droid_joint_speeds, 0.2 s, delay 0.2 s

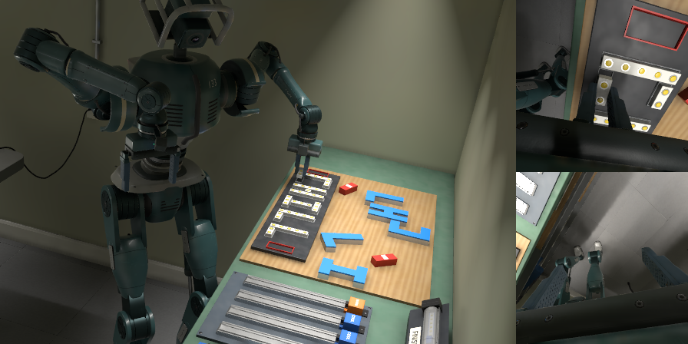R joints -30 133 38 110 -56 78 -138, 406 -264 288, 0 0 -100, 0 -100 0, 110. L joints 82 139 -112 137 -106 67 130, 101 467 58, -1 0 -100, 76 65 0, 17. Torso joints 450. Base. Camera 1643 -891 977, -72 55 -42, 56 82 12

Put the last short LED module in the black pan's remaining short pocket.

[0.00, 0.00, 0.00, 0.00, 0.00, 0.00, 0.00, 0.00, -0.21, -0.16, -0.06, -0.04, -0.08, -0.22, 0.11, 0.90, 0.000, 0.000, 0.000, 0.00]
